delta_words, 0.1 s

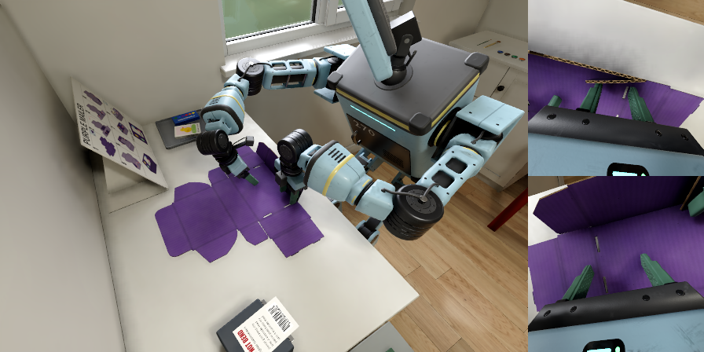R -64 674 656, 43 87 25, 50 0 -87, 84. L 68 664 552, -3 100 5, 51 6 -86, 46. Base. Camera 1512, -1 72 69, 100 1 0

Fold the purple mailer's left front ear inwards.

R right 2 down 9 away 2 tipaway 1 open 1 L right 6 down 1 away 5 open 1 B500500500
